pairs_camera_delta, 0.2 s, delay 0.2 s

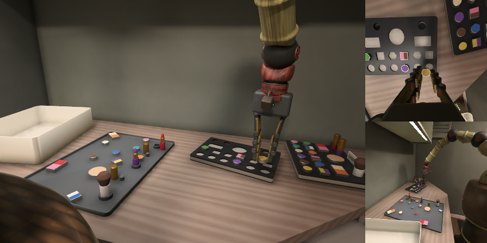R 233 92 622, -3 95 31, 88 18 -44, 24. Base. Camera 350, 2 -95 -31

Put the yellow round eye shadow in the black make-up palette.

position x=+13 y=+19 z=+3 rotation rx=+0.1 ry=+1.1 rz=-0.3 grip=-8 | base forward=+0 left=+0 turn_left=+0.0
